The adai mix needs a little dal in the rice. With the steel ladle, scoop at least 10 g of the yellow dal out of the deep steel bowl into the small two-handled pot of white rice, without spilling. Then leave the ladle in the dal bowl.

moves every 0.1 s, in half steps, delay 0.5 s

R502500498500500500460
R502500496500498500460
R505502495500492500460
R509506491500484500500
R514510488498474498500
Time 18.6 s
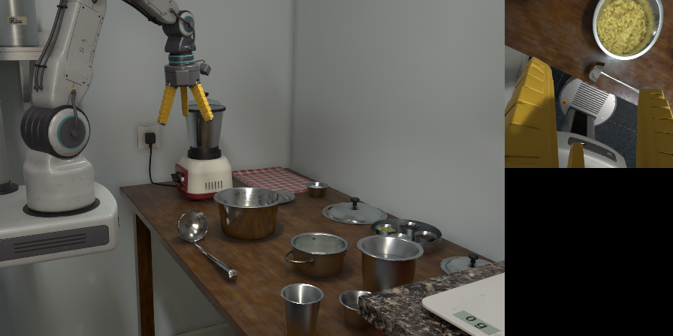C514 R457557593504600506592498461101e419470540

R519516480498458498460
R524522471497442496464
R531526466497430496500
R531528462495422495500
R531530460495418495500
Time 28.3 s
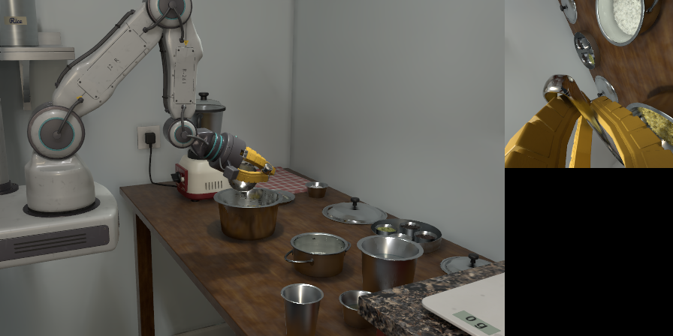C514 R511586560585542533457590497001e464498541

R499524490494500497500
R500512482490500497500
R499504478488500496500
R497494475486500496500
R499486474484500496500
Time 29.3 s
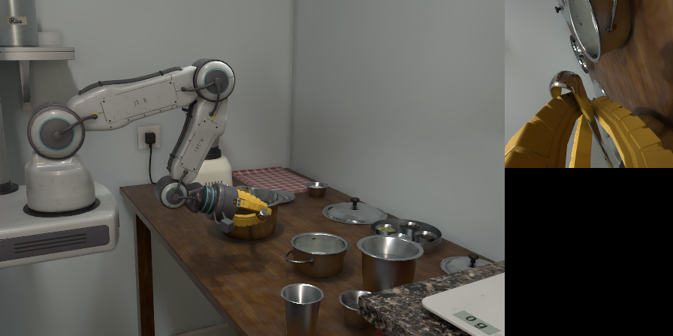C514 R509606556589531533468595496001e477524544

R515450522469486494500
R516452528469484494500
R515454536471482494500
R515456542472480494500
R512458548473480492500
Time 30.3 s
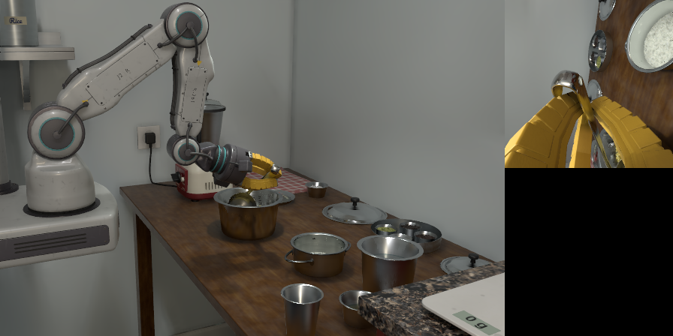C514 R516584562587536534486583447001e463496541

R500436563476478495500
R497428558480480495500
R496428550484482496500
R497436540488486498500
R498448530492490499500
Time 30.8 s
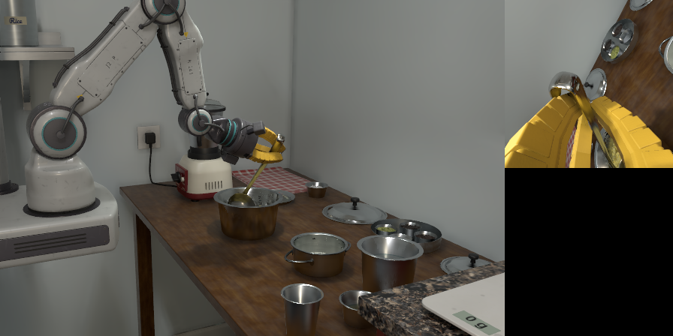C514 R518571579580541543508564424001e447483541

R498466518
R499484506
hold
hold
R500500500500500502500
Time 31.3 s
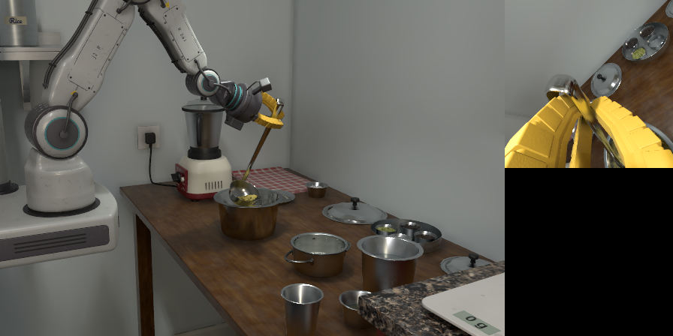C514 R517554591575545548523551417001e436475539

hold
hold
hold
hold
hold
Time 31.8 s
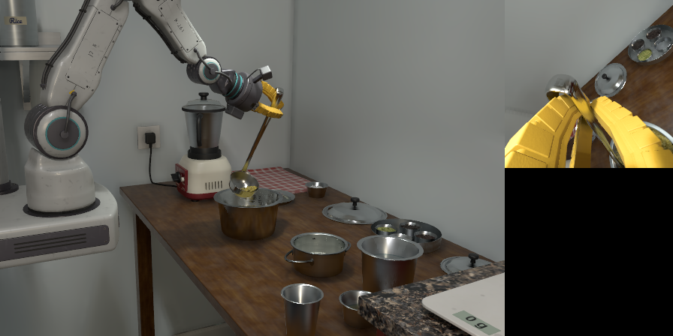C514 R517550594574545549525550417001e434474538

hold
hold
hold
hold
hold
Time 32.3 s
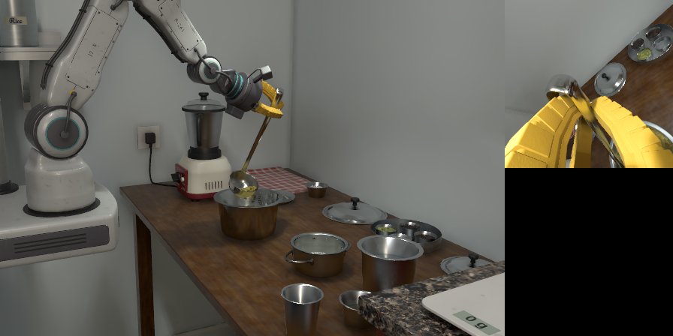C514 R517550594574546549525550417001e434474538

R508508487507508505500
R517520476517514508500
R520530466521520511500
R520534458525522511500
R514536455527522512500
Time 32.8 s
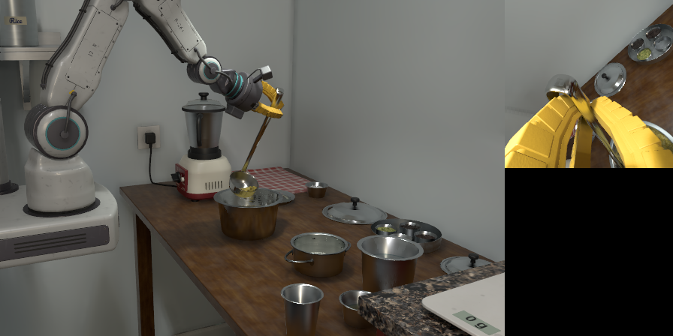C514 R517550594574546549525550417001e434474538

R510542455527522512500
R506544454527522512500
R500546456529522510500
R495550457529522510500
R492554457529520510500
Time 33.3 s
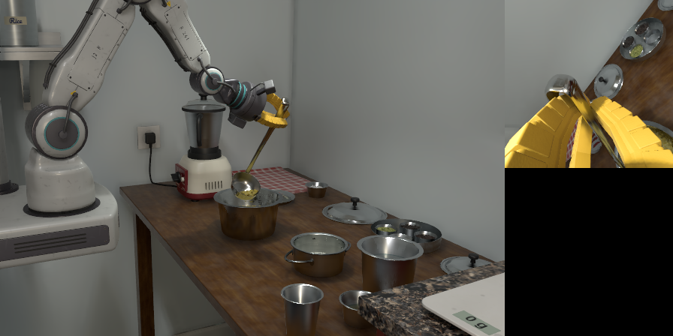C514 R521557586578544545507566425001e440477538

R487556460529520510500
R485556462531520508500
R484558466531518508500
R482562469531518508500
R481566473533516506500
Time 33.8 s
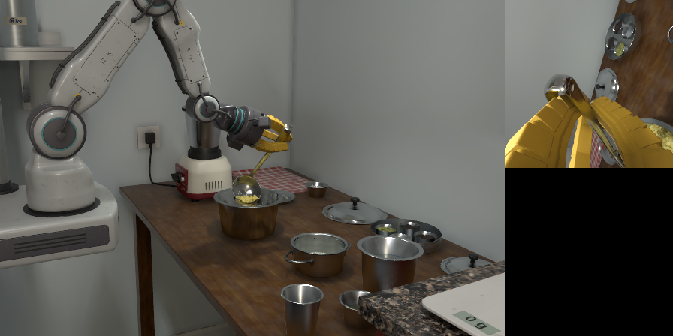C514 R522568576582540540488581443001e448483539

R481570477533516506500
R482570484531512506500
R483568490528510506500
R491558493518506504500
R497544494
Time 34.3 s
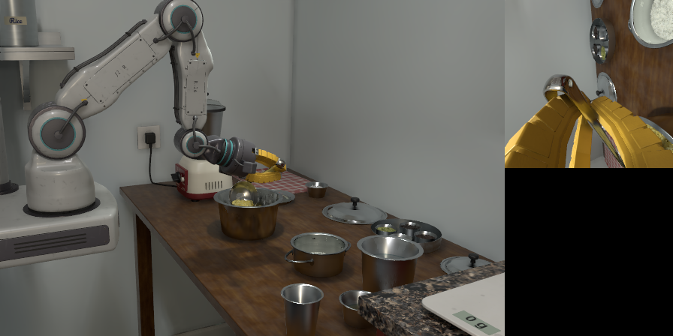C514 R517586565586535536472593476001e466501543

R498532488498502500500
R498524484494502497500
R500506482489500494500
R502494484488500496500
R501494492494500499500
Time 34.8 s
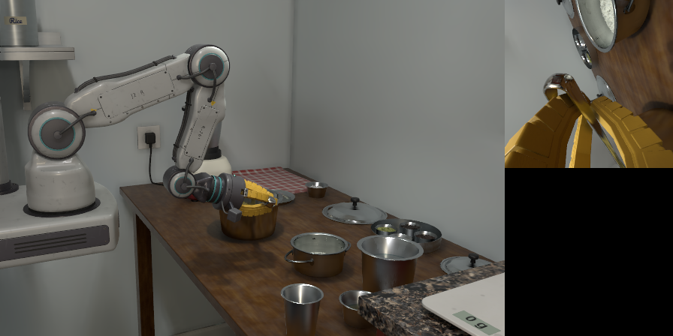C514 R513604561588531536466594501001e476522546

hold
hold
hold
hold
hold
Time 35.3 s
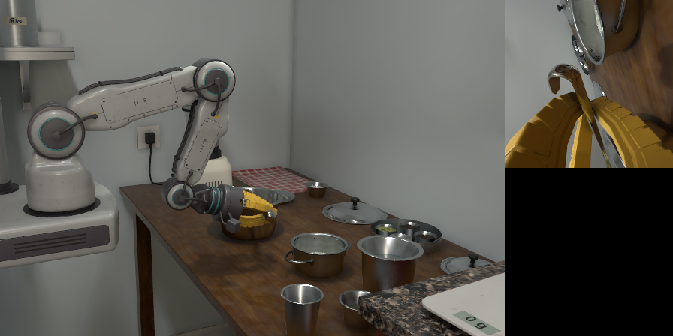C514 R513607558589531533469595495001e477525544

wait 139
R503498492494500497500
R506496487488498496500
R506492485485498494500
R506490485485498494500
R508488483484500496500
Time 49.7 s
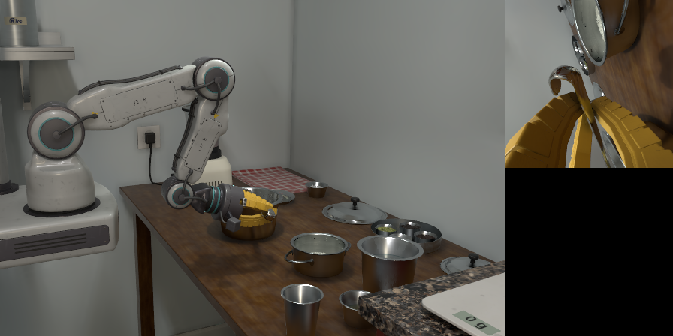C514 R513607558589531533469595494001e477525545

R508486483484500498500
R510478487482498498500
R513468492476494495500
R516458502472490494500
R518450514468486496500
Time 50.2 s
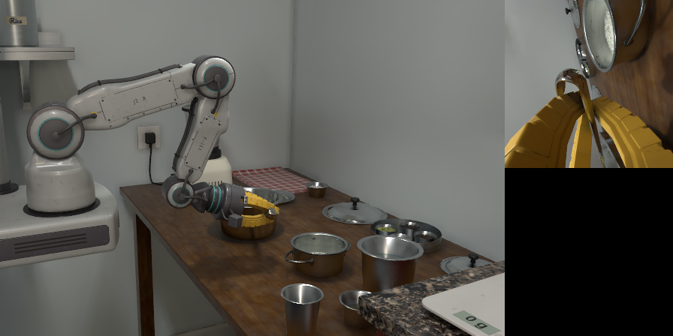C514 R514606555590531531473595483001e478522542

R520446529469484494500
R519448539471482494500
R518450549471480494500
R515448556471478494500
R510446562472476494500
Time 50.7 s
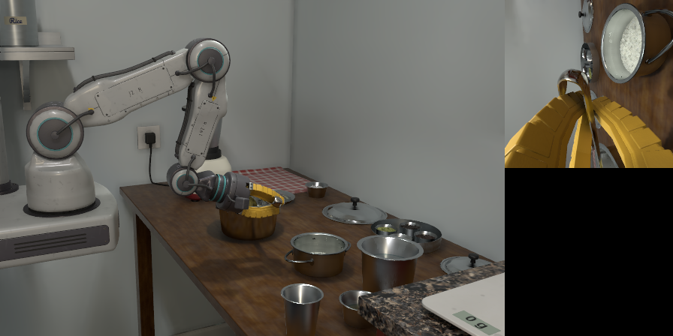C514 R518597554590534529479590461001e472509539

R508444566474476495500
R503444571474476495500
R499442572475474493500
R495436570477476493500
R493428566478478495500
